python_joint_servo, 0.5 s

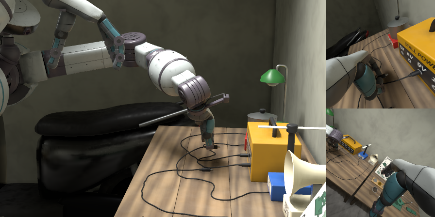R joints 46 92 39 118 -82 101 -151, 494 -487 428, 0 0 -100, 100 0 0, 119, tips 21 -14 152, 30 130 154, 6 130 155. L joints 136 19 -108 86 77 -101 153, 838 51 53, 16 -9 -98, -10 -99 7, 0, tips 24 -43 133, 27 -70 135, 9 -55 79. Torso joints 294. Base. Camera 660 -1545 558, 1 98 -22, 100 -1 0
right.servo_j([0.810, 1.600, 0.686, 2.056, -1.439, 1.760, -2.628])
right.gripper.move(0.119)
right.move_thumb(0.021, -0.014, 0.152)
right.move_index(0.030, 0.130, 0.154)
right.move_middle(0.006, 0.130, 0.155)
left.servo_j([2.370, 0.326, -1.881, 1.507, 1.348, -1.762, 2.676])
left.gripper.move(0.000)
left.move_thumb(0.024, -0.043, 0.133)
left.move_index(0.027, -0.070, 0.135)
left.move_middle(0.009, -0.055, 0.079)
torso.move(0.294)
base.move(0.000, 0.000, 0.000)

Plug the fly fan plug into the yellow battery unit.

right.servo_j([0.813, 1.611, 0.690, 2.047, -1.430, 1.760, -2.630])
left.servo_j([2.385, 0.426, -1.901, 1.508, 1.333, -1.711, 2.607])
left.move_thumb(0.025, -0.049, 0.130)
left.move_index(0.028, -0.065, 0.133)
torso.move(0.288)
